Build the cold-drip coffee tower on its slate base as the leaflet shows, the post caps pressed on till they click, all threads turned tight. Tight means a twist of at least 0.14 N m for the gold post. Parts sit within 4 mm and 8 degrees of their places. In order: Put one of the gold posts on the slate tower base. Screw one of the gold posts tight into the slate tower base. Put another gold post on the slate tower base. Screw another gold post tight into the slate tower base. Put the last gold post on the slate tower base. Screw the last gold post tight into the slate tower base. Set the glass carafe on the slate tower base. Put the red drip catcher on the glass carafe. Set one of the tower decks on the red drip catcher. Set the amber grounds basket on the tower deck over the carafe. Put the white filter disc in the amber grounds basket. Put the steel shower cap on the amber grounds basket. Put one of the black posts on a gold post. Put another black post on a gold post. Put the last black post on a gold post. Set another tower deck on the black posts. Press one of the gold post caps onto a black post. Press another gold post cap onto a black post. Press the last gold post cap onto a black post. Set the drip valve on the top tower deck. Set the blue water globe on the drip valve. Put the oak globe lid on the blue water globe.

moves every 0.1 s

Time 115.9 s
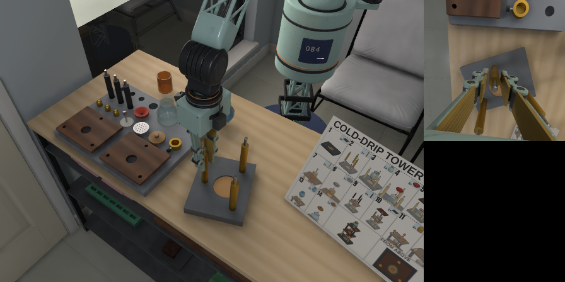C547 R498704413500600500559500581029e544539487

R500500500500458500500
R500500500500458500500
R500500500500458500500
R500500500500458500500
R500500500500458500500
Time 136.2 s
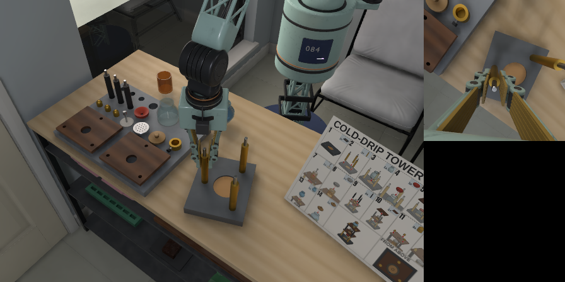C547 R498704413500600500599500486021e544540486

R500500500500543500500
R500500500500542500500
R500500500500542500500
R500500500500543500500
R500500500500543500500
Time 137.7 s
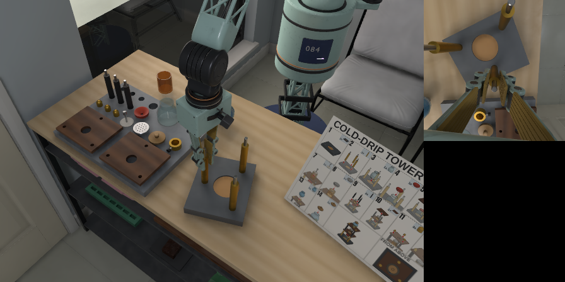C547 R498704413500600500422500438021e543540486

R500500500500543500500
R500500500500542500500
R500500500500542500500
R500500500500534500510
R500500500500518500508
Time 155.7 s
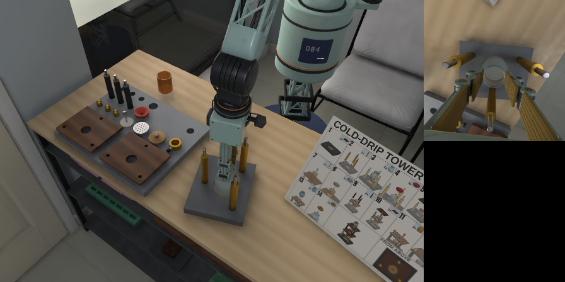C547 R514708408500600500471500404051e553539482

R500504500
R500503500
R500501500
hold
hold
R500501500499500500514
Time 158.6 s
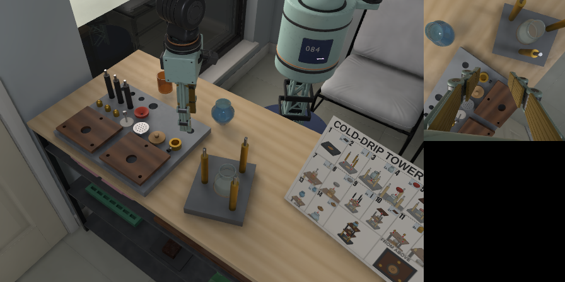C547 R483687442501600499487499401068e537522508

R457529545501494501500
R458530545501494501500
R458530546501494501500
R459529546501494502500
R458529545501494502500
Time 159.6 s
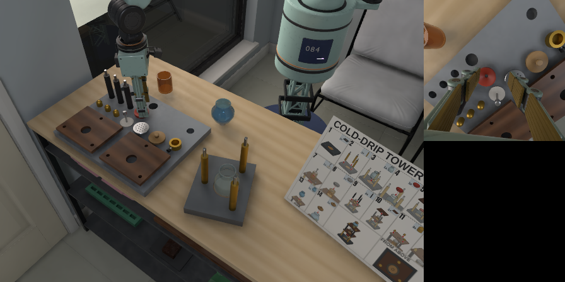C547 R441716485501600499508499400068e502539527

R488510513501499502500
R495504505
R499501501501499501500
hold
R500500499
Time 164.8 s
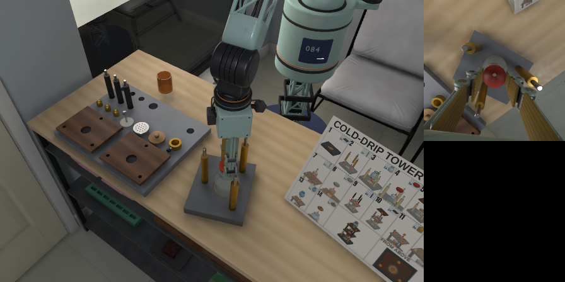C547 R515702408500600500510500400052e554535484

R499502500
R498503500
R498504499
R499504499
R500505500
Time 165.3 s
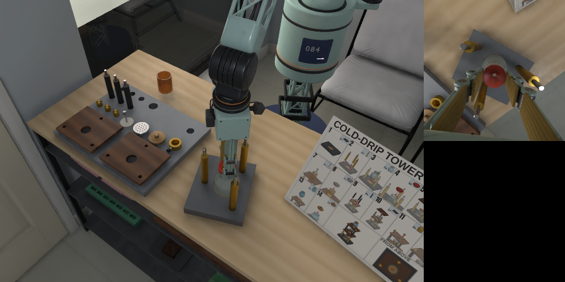C547 R514703408500600500510500400052e553537483

R501505501
hold
R500501500
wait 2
R500503500
R500505500500500500514
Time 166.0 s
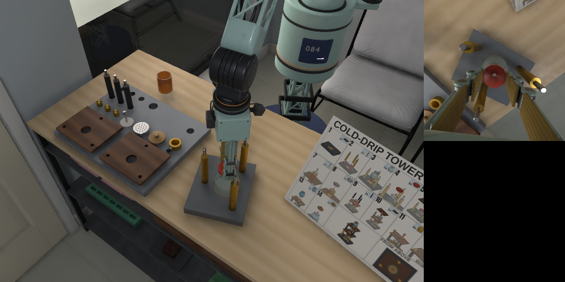C547 R514705408500600500510500400052e553537483

hold
R500501500
hold
hold
hold
hold
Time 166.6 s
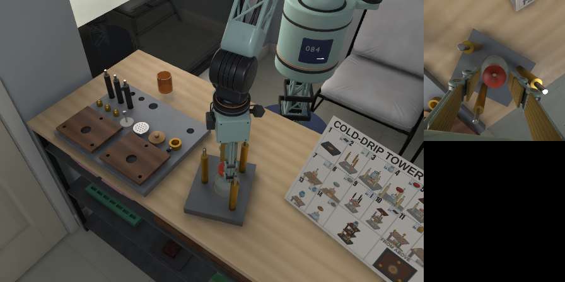C547 R514706408500600500510500400067e553538482

R499494500
R498484500
R496469501500501500500
R492457502500503500500
R482451506500506500500
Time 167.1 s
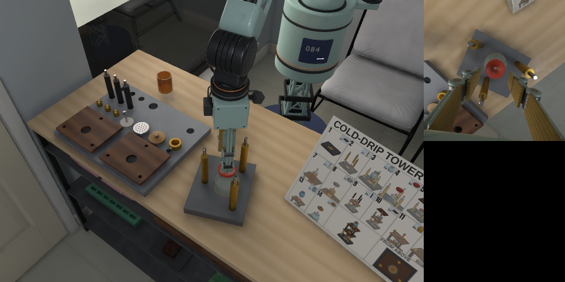C547 R511692409499600499507499400067e554532487

R470453510501510500540
R456469514501514499540
R446488516501517499540
R444512518501517499540
R447528517501516500540
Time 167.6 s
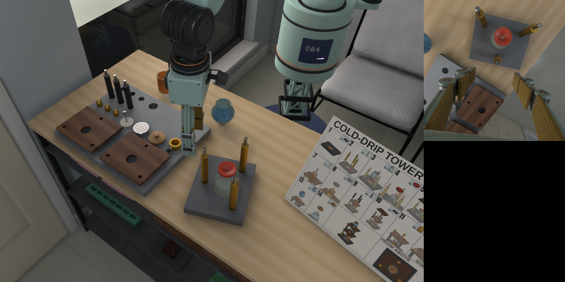C547 R488683416501600500481500402097e544529495

R451538515500515501540
R453543515500515501540
R455545515500514502539
R455545514499514502500
R456544514499514502500
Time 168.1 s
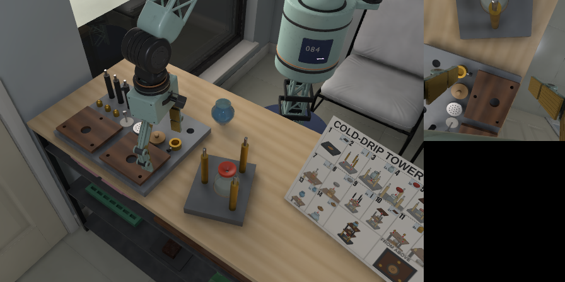C547 R464705423502600500456501410157e525547494

R457542514499513502500
R464537511500511502500
R472531509500509502500
R482522506499506502500
R488515504499503502500
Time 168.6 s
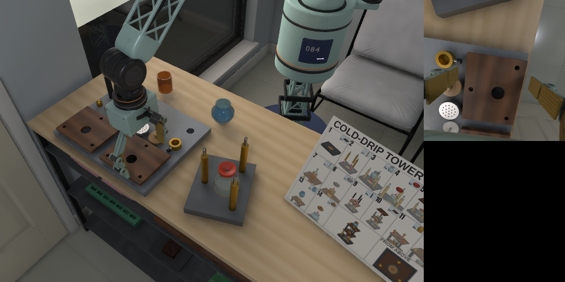C547 R449720428502600500442501419157e513562494

R494507502
hold
hold
hold
R501507501
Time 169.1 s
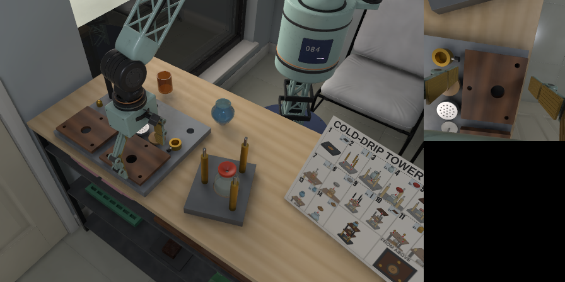C547 R448721428500600500442500419157e512563494

R501513501
R501516500
R500512500
R500506500500500501500
hold
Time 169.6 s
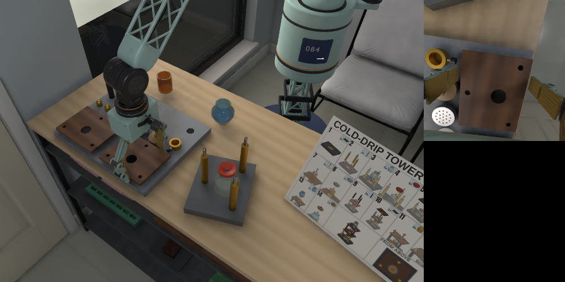C547 R448727428500600500442500419157e511566493

hold
R500500500500500500475
hold
hold
hold
hold
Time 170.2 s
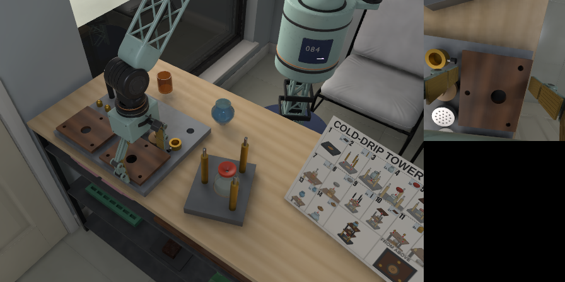C547 R448727428500600500442500419157e511566493

hold
hold
hold
hold
hold
R501493500500499500500
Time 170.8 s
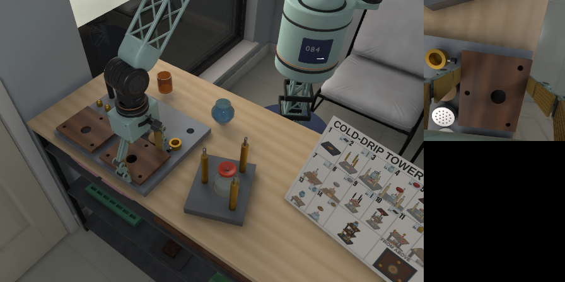C547 R448727428500600500442500419143e511566493

R504485499500497500500
R510470499500492500500
R516460498501486500500
R524452496501480500500
R531451495501475499500
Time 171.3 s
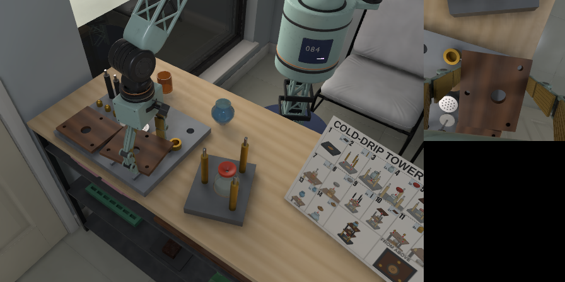C547 R455711427499600499458498409143e518553496

R535452494502472499500
R535452495502471499500
R536453494502470499500
R537456494502468498500
R542467493502465498500
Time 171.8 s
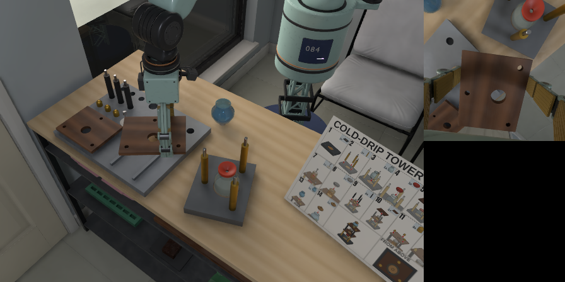C547 R473687425498600499511499401143e534533499

R547481493502461498500
R550492492501458499500
R551498492501457499500
R551502492501458499500
R548505492501461499500
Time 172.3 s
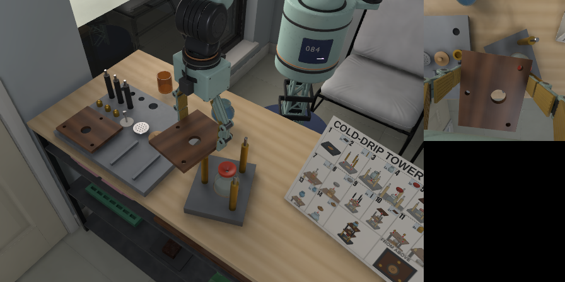C547 R498683421499600500576501435143e549524498

R541507494500466499500
R532510495500473499500
R521510497500482498500
R512507498500490499500
R505503500500496499500
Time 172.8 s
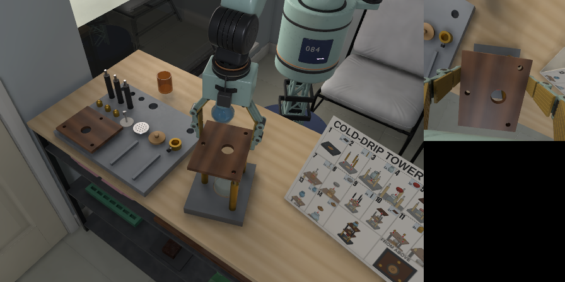C547 R513687419499600501597501474143e556523494

hold
hold
hold
R500501499499500500500
R501503499
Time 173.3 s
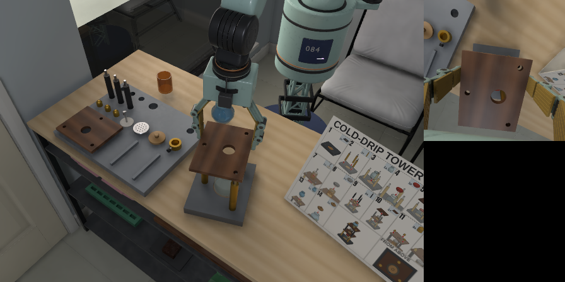C547 R513688419500600500597500475143e556523494

R501504500
R500503500
R500503500
R500504500
hold
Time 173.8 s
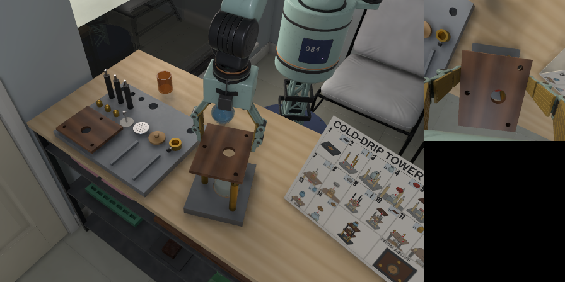C547 R514690419500600500597500475143e555524494

hold
hold
hold
hold
R500505500
R500511500
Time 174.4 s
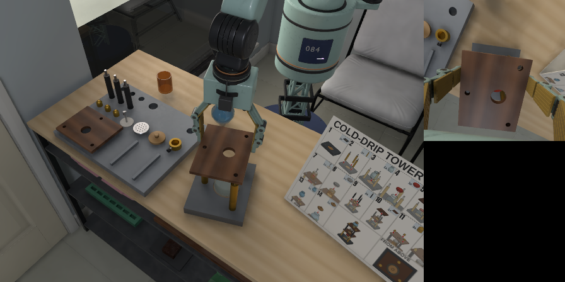C547 R514691419500600500597500475143e555524493

R500515500
R500513500
R500510500
R500508500500500500513
R500504500
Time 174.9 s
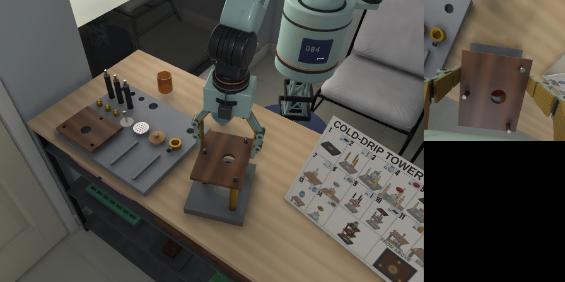C547 R514697419500600500597500475143e554528491

hold
hold
hold
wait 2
R500492501
R499482502
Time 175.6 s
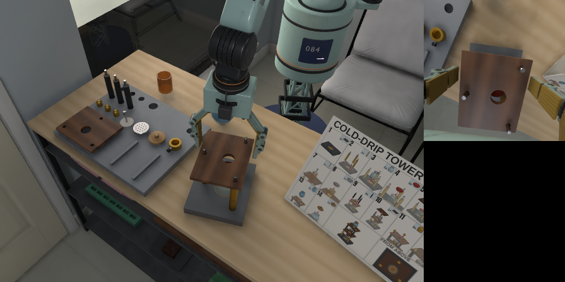C547 R514697419500600500597500475156e554528491

R496466507
R492458515500500500460
R485465530500500500460
R478480545501500500460
R472499554501500499460
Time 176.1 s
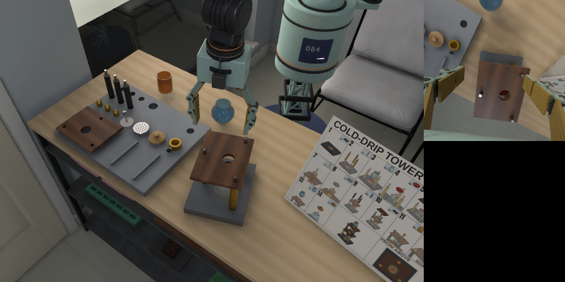C547 R508681430499600499597501475128e554515504

R470509558501500499460
R470514560501500499465
R470514559
R470513560
R470514560
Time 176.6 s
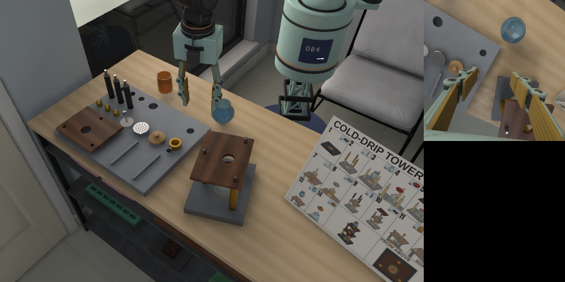C547 R492686460501600498597499475078e541511518

R470515559502500501500
R470514559
R470514559
R470514560
R470514560
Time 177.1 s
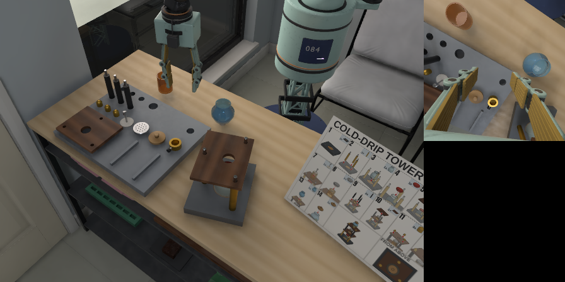C547 R476694491501600498597499475078e528511533

R470514559
R470515558
R471515557
R475515550
R479514540
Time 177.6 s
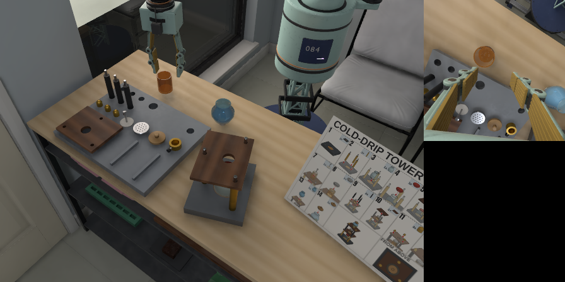C547 R461701520501600498597499475078e514515549

R486512527
R491508516
R496503507
hold
R500500500
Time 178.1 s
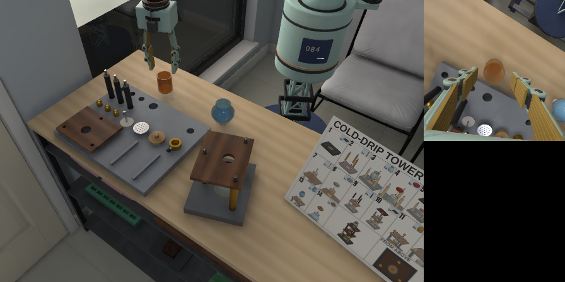C547 R456704528500600499597499475078e509517553

hold
R500501500
R500505500
R500511500
R500520500
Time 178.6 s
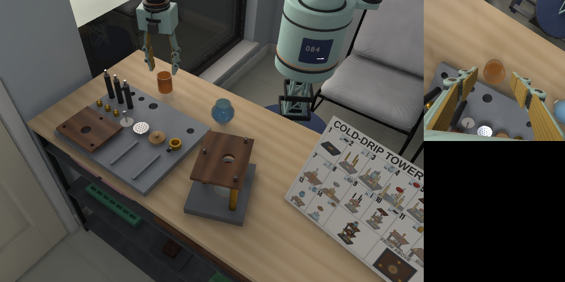C547 R456706528500600500597500475078e508518552

R500526500
R499527500
R500522500
R500514500
R500508500
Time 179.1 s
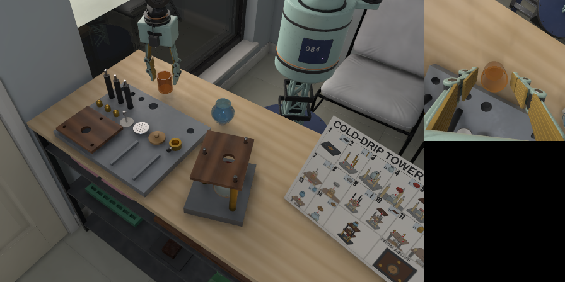C547 R456718528500600500597500475078e502526549

R500504500
hold
hold
R500500500500500500467
R500500500
hold
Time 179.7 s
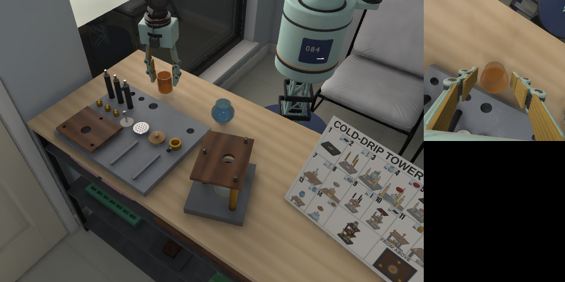C547 R456719528500600500597500475078e501527548

hold
hold
hold
hold
hold
R500493500
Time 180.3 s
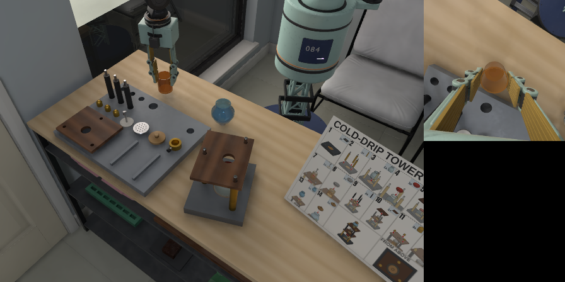C547 R456719528500600500597500475057e501527548

R501483498
R505469490
R510461479
R518463463
R523471451
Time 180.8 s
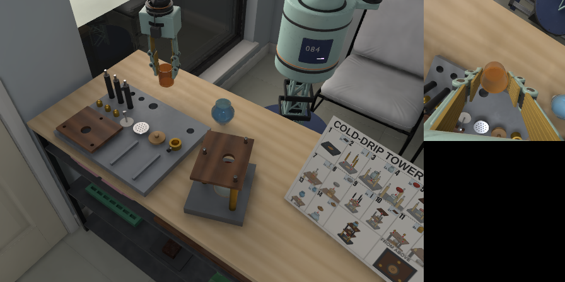C547 R460704520499600500597501475057e512517547

R526477444
R527477443
R527477444
R527477444
R526477443
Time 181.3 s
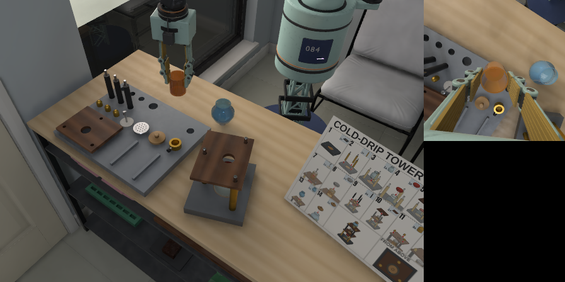C547 R474692491499600501597502475057e529511532

R527478443
R527478443
R527477444
R526477443
R526478443
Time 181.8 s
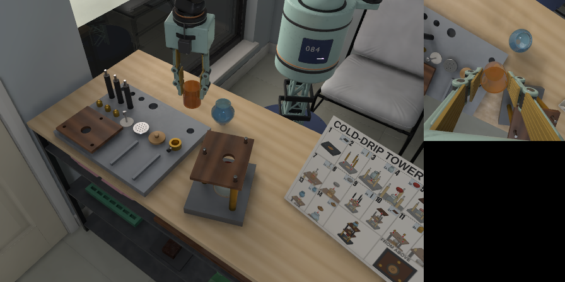C547 R488680462499600501597501475057e543509521

R527479443
R527481443
R528486441
R528492440
R528498441
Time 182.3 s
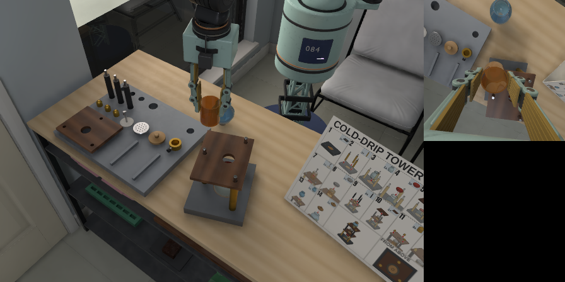C547 R503671432499600502597501475057e554512508

R526503443
R523507450
R518511460
R512511474
R507509485
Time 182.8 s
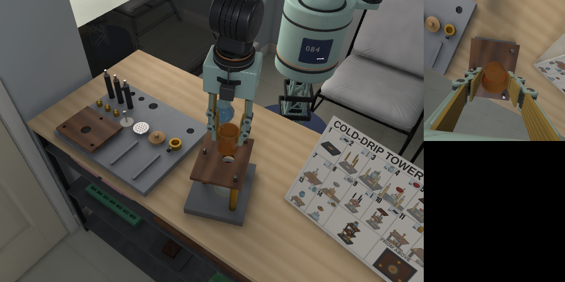C547 R514674409500600502597501475057e559522494

R503504494
hold
hold
hold
hold
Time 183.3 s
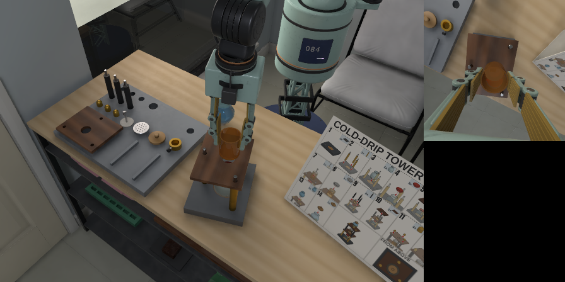C547 R515675408500600500597500475057e559522493

R499502500
R499504500
R499505500
R500504501
R500504501
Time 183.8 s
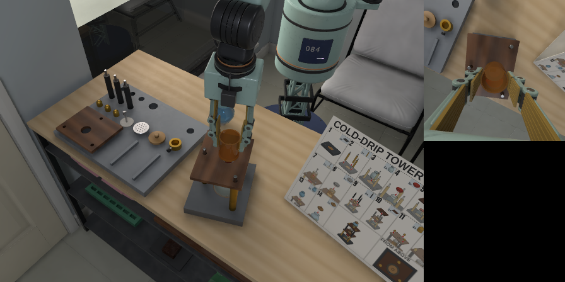C547 R515677408500600500597500475057e559523493

R500505500
R500506500
R500507500
R500508500
R500507500
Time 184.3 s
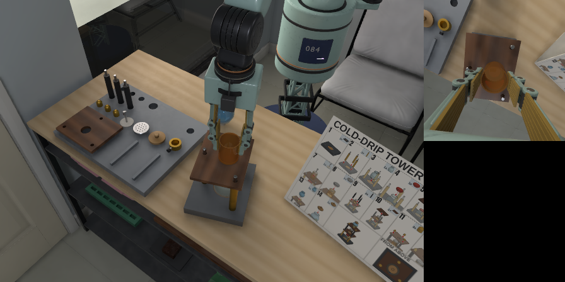C547 R515681408500600500597500475057e558525491

R500506500
R500504500
hold
hold
R500502500500500500513
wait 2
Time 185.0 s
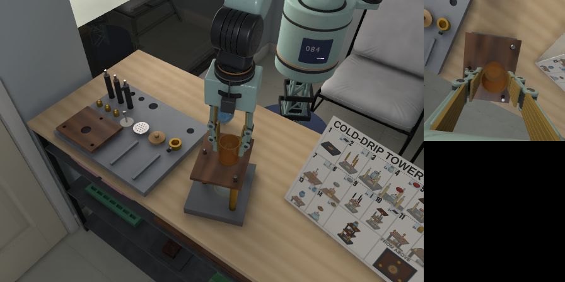C547 R515682408500600500597500475062e558525491

hold
R500500500
hold
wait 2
R500492500
R499483500
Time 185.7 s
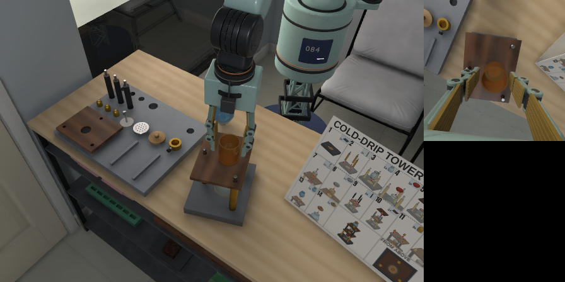C547 R514681408500600500597500475070e558525491

R497468503
R491461507
R478468519
R463484529500500500460
R454501537501500499460
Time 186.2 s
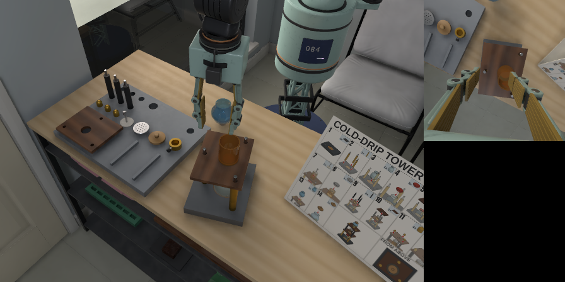C547 R503667417499600499597500475069e556517500

R450510540501500499460
R451518540501500500465
R451524540
R453527539
R452528539
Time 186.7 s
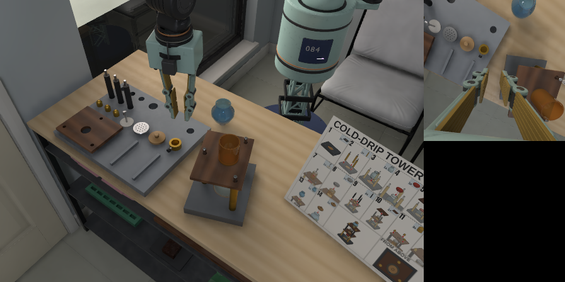C547 R478678437501600500597499475029e539521508

R452528538
R453527538
R453528538
R452527538
R452528538
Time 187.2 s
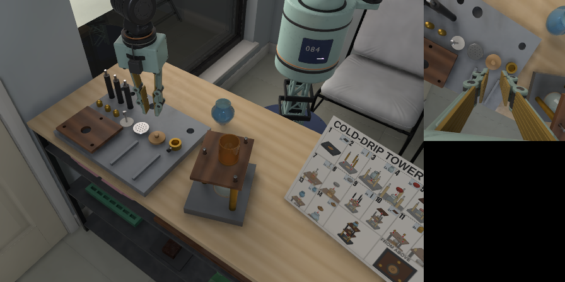C547 R453692456501600500597499475029e521529515

R453528538
R454528538
R455526536
R461525532
R468521525
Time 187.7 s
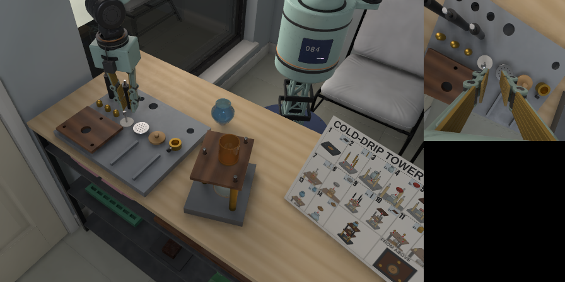C547 R431706474502600500597498475029e503541523

R478515517
R487510510
R495504504
R499501501
hold
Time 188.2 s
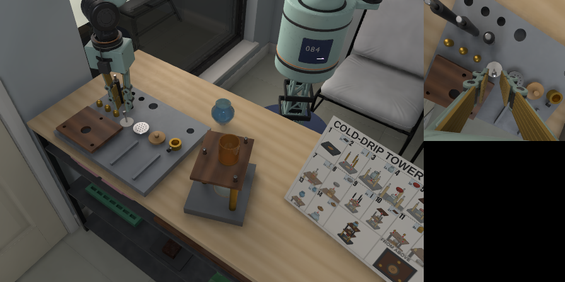C547 R426709478500600500597500475029e499545526

hold
R500506499
R500512499
R500515499
R500511500
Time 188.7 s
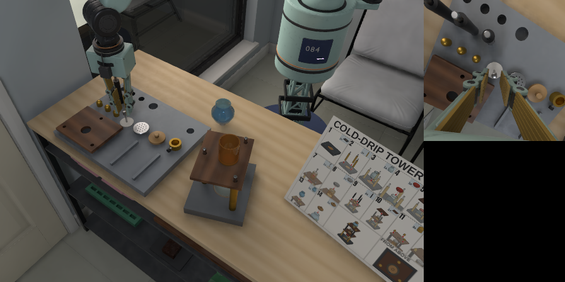C547 R426713478500600500597500475029e498547524

R500506500
R500502500
hold
R500499500500500500472
hold
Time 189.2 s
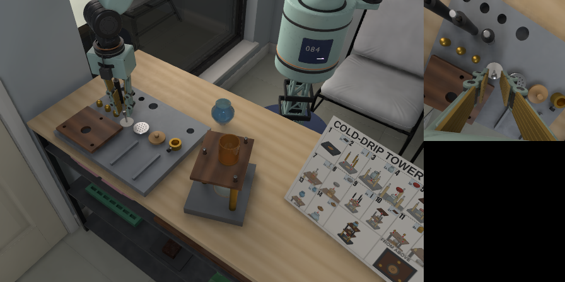C547 R426714478500600500597500475029e497548524

hold
hold
hold
hold
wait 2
R500493500
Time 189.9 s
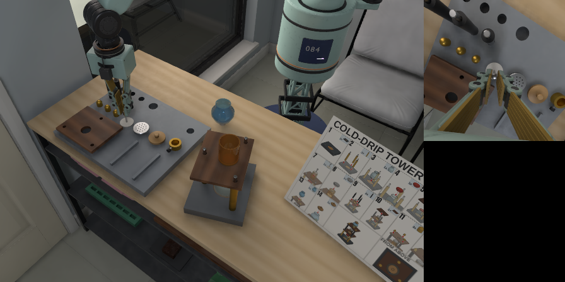C547 R426714478500600500597500475012e497548524

R502484499
R509469494
R517461486
R529459476
R539466469
